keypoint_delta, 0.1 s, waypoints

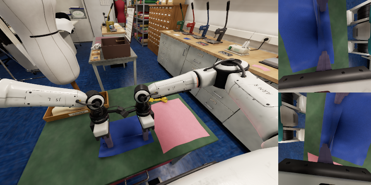R 33 501 192, 9 96 -28, -28 29 91, 0. L -143 501 159, 9 95 -28, 28 -30 -91, 0. Base. Head -17 43. Camera 1297, 0 68 73, 100 0 0

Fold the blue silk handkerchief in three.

R495505518502499496500501504 L495501510499502503498502503 B500500500 E498502
